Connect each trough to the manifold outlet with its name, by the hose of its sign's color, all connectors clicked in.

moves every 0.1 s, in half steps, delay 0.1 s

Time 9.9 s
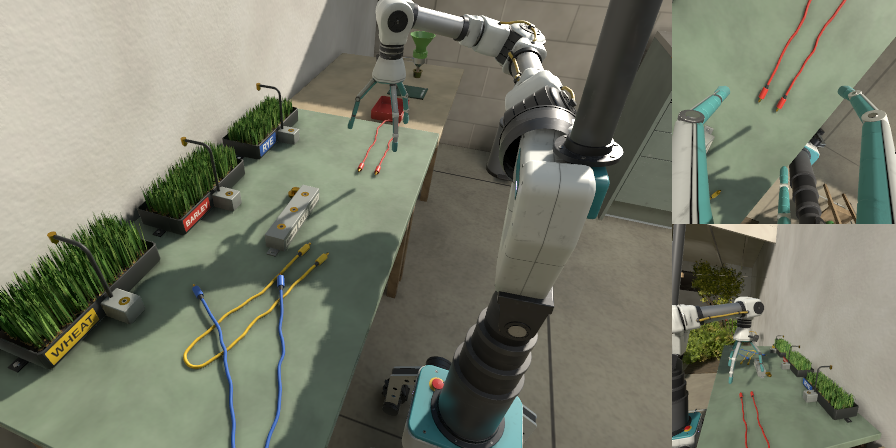C540 R536636513500600500595500470175t500404700i583548700m417548700e621583528

hold
R501502496t500505500i495497500m505497500
R501508496t500511500i490495500m510495500
R501514496t500512500i490494500m510494500
R503516497t500511500i491495500m509494500
R503516497t500511500i490494500m509494500
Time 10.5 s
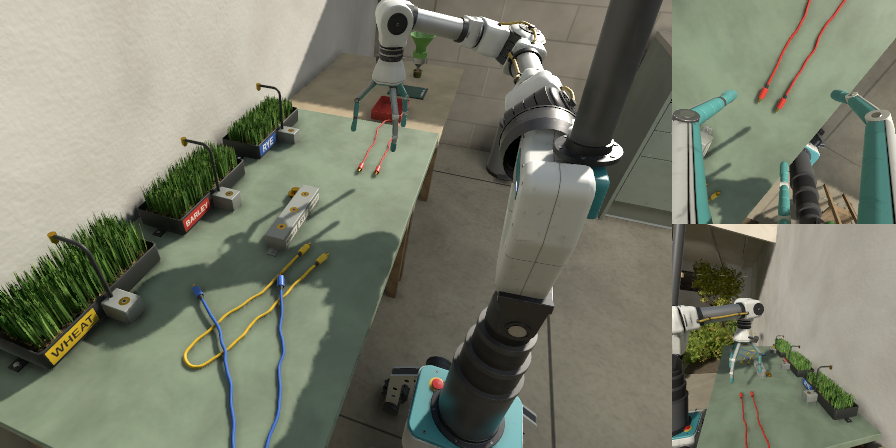C540 R536637513500600500595500470155t500416700i572542700m428542700e621583528

R501516496t500511500i491494500m510495500
R500520497t500511500i491494500m510495500
R500524497t500511500i490495500m510495500
R500526497t500511500i490495500m510494500
R501526496t500511500i490495500m510494500
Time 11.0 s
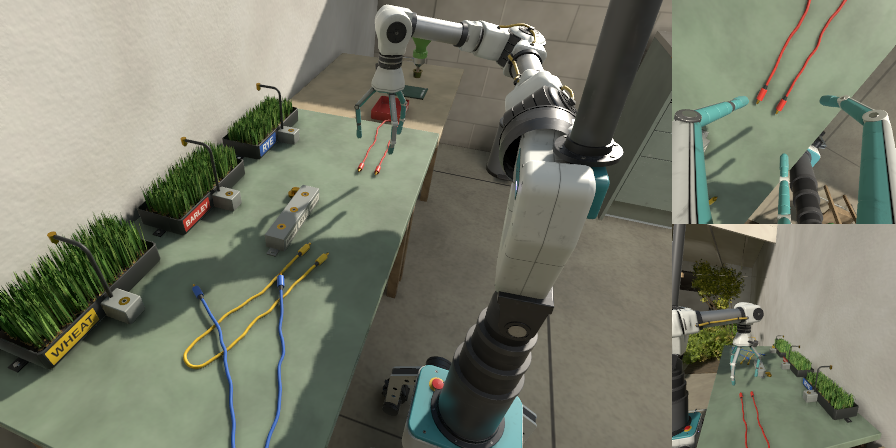C540 R536642513500600500595500470118t500435700i557533700m443533700e622584528

R501528496t500511500i490494500m510494500
R501528496t500511500i490494500m510494500
R503526497t500511500i490494500m510494500
R500524497t500512500i490494500m510494500
R501522499t500512500i490494500m510494500
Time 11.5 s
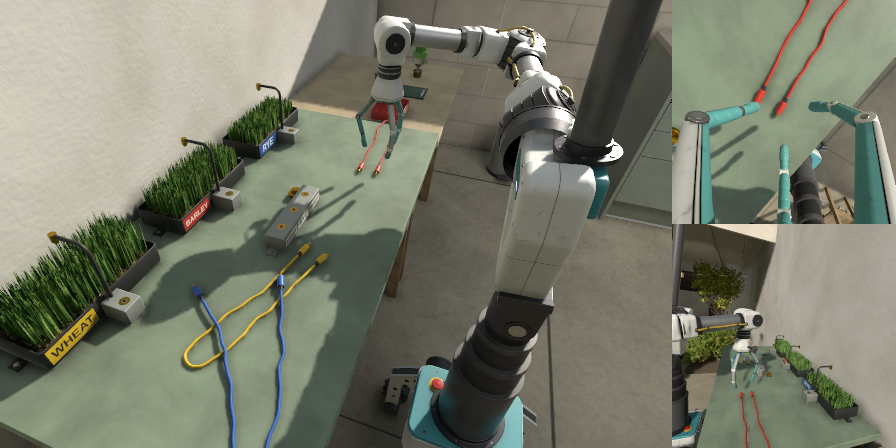C540 R536648513500600500595500470081t500453700i541524700m459523700e623586528

R500522497t500512500i490494500m510494500
R500522497t500512500i489494500m511494500
R501520496t500513500i489494500m511494500
R503518497t500511500i489494500m511494500
R503514497t500506500i495497500m505497500
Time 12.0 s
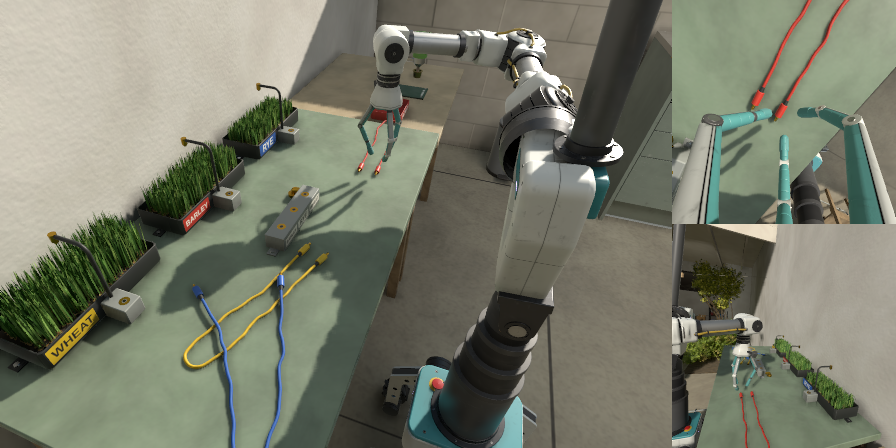C540 R536653513500600500595500470042t500474700i524514700m476514700e623587528

R500512497m502499499
R500512497t500501500i498499500m501499500
R500512497
R503510497
R503506497
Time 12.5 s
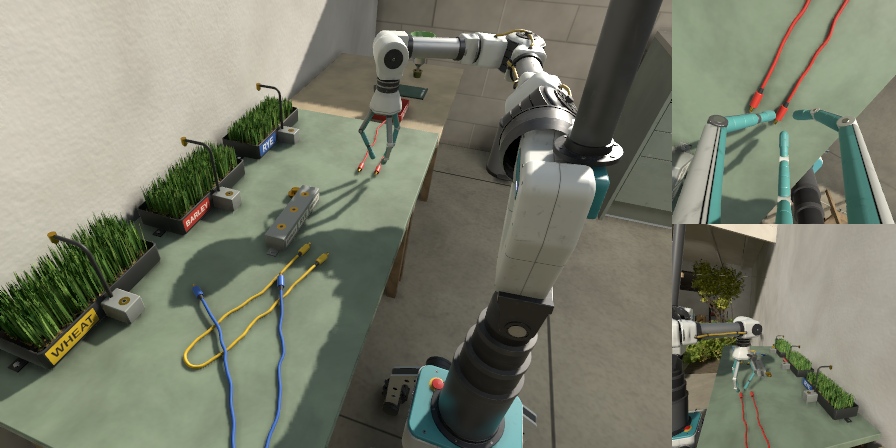C540 R536657513500600500595500470031t500479700i519511700m481511700e623587528

hold
hold
hold
R500514497
R498532496
R498546496
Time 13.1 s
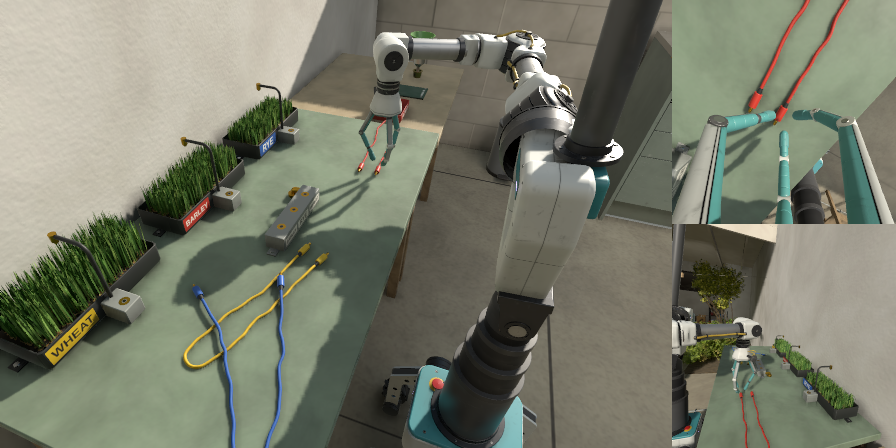C540 R536658513500600500595500470031t500479700i519511700m481511700e624587528

R500546497
R500538497
R500528497
R500516497
hold
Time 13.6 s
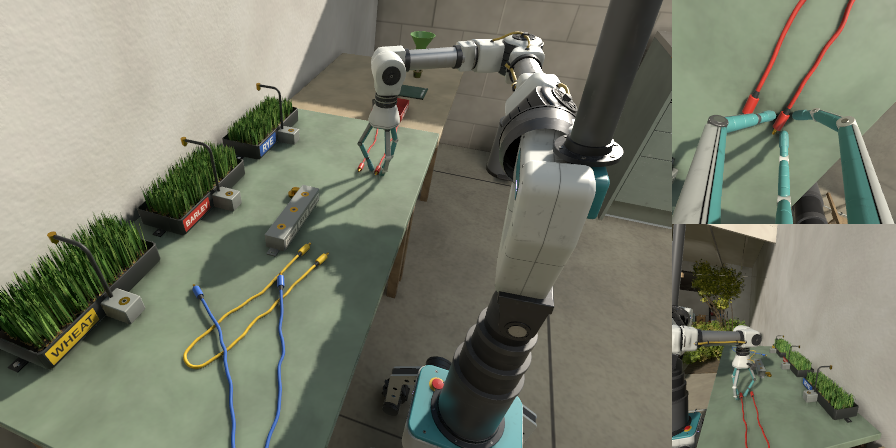C540 R536667513500600500595500470030t500479700i519511700m481511700e623588528

hold
Rt500499500m500499500
Ri500499500
hold
R501506499
R500500500i499498501
Rt500504500i496497500m504497500
Ri492495500m508495500
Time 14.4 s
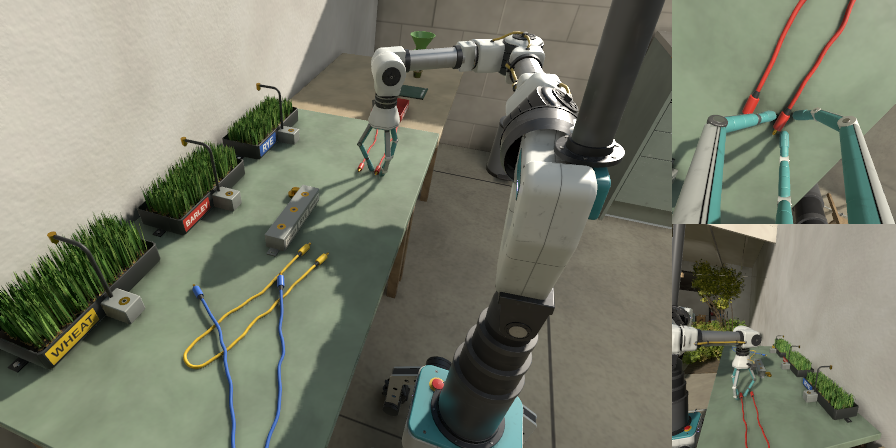C540 R535667513500600500595500470030t500479699i519511699m481511699e623588528

R500500500t500505500i496497500m504498500
Rt500504500i497497500m503498500
Rt500503499i496497499m504498499
Rt500510496i487492495m513492495
Rt500517494i479487491m521487491
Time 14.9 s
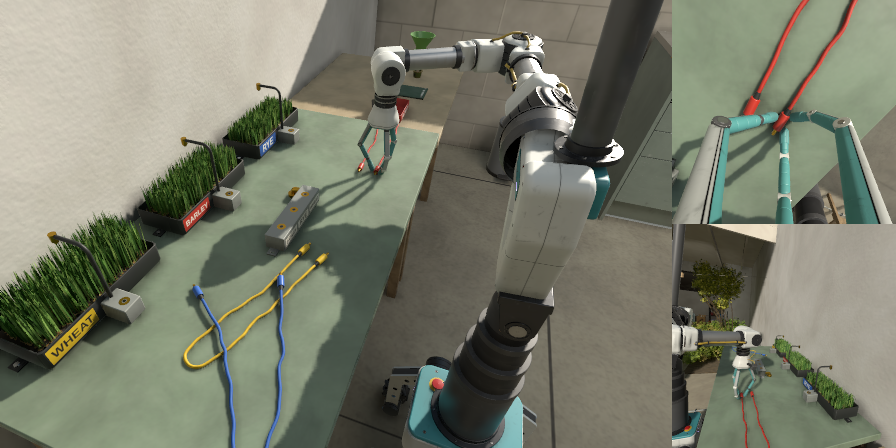C540 R535667513500600500595500470019t500483699i513508699m487508699e623588528

Rt500519493i479486490m519487491
R503498497t500521493i488487494m512486494
Rt500519493i485488492m515487492
hold
hold
hold
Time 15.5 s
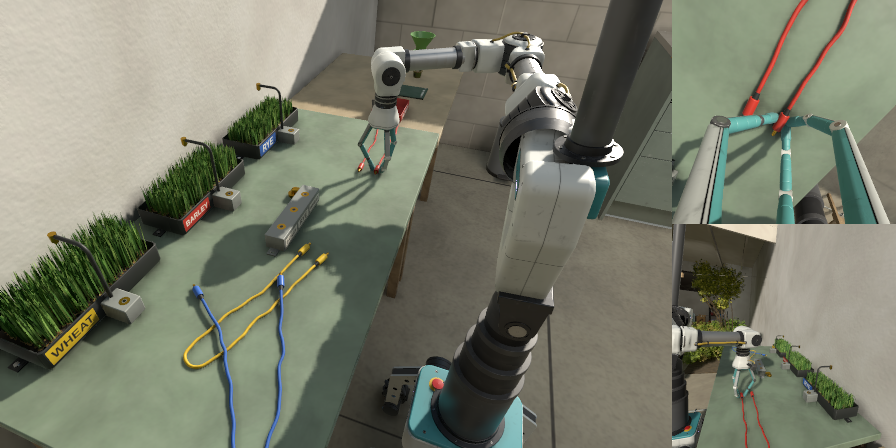C540 R535667513500600500595500470008t500484698i504507696m496506697e623588528

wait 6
R497480497
R491460498
R483432495506498502500
R477410493510492506500
R458394490519484509500
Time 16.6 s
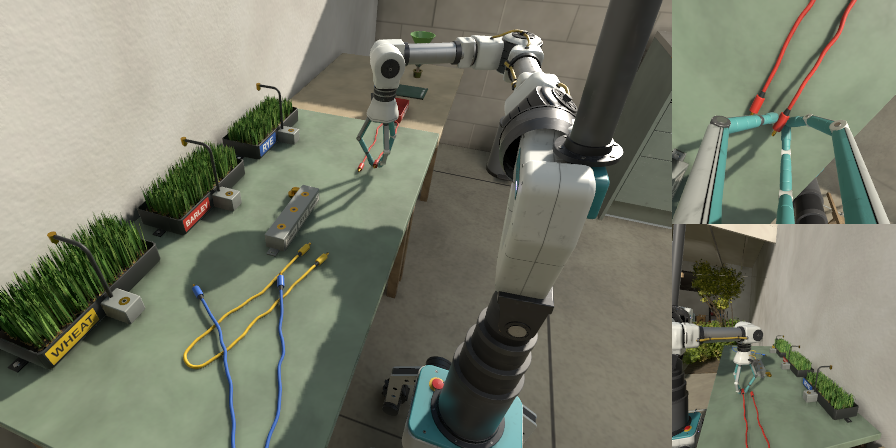C540 R534660513499600501596501470008t500484698i504507696m496506697e622587528

R440390487526476513500
R410404484533472513500
R388424482536470513500
R373450481538470512500e386426496
R364472479539472513500
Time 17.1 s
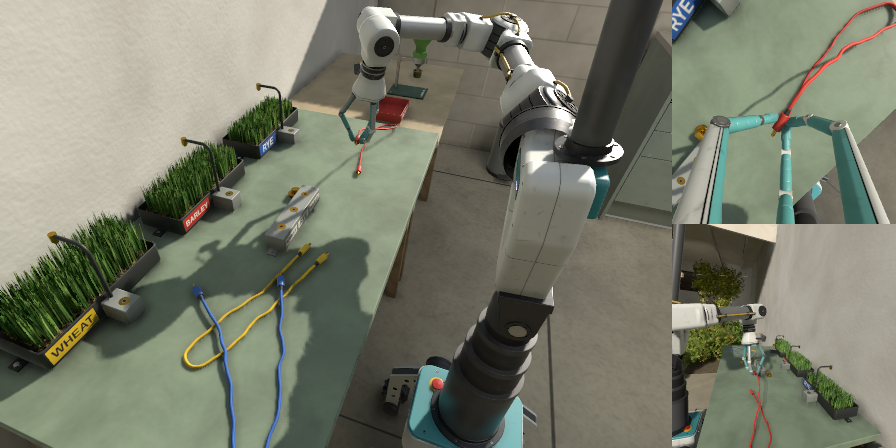C540 R516641512489597521598514489008t500484698i504507696m496506697e609577529

R361486476540472512500
R361492468542472510500
R364492455542472507500
R369492440542472507500e353450445
R377494421542474507500e354456435
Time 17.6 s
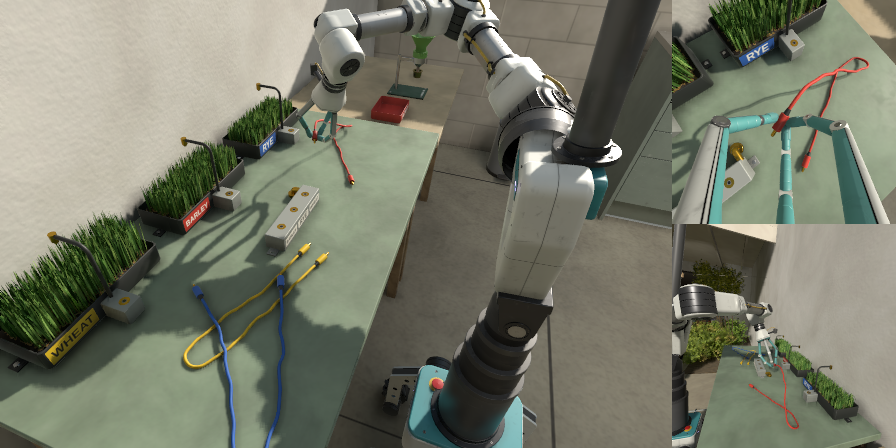C540 R486638508477587544597519514008t500484698i504507696m496506697e580563524

R388494406543474506500e350458419
R397496393544476504500e349466405
R404494386546476503500e350476389
R408496381544478501500e356484376
R410498381545480500500e364494364
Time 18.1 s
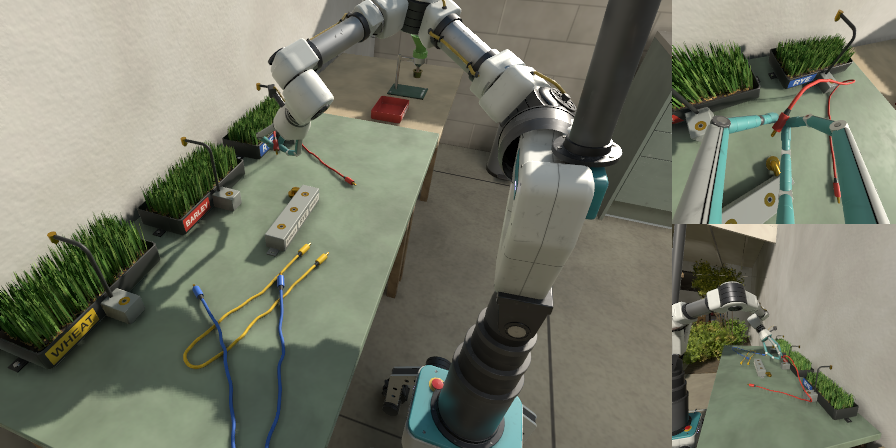C540 R462636490465569564592513537008t500484698i504507696m496506697e547554506

R411502384545482500500e373504354
R410510391544482499500
R411522413541484499500i486487493
R420540443537488498500
R438550477531490498500
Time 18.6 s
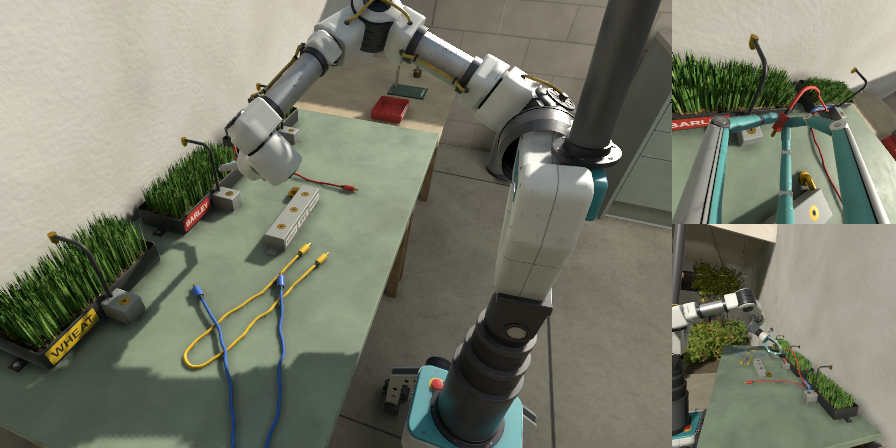C540 R442637469457547577587498549008t500484698i504507696m496506697e521555476

R454554504523492499500
R470546519
R483534522
R492520515
hold
